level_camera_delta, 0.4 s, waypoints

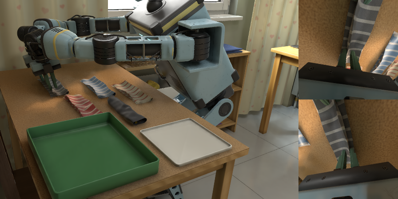R -463 478 1306, 20 97 10, -83 23 -50, 12. L -393 476 1198, 19 98 10, 83 -22 51, 12. Base. Camera 506, 2 40 92, 100 -5 0

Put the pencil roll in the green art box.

R499498500497500506513 L499498499497500505513 B500500500
